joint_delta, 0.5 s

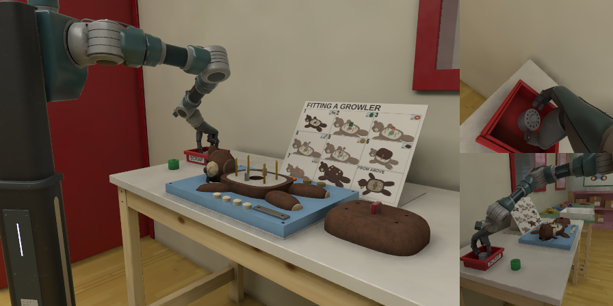R joints 78 51 -109 86 41 -62 96, 607 -320 16, -3 -4 -100, 79 -61 0, 49, tips 15 14 125, 24 77 126, 7 78 126, -10 42 56, -22 41 52. Torso joints 752. Base. Camera -864 -623 308, 97 13 -20, 13 -99 -2

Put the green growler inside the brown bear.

R556546493631510423534507t500498500i500505500m500505500r500498507l500499506 T499 B500500500
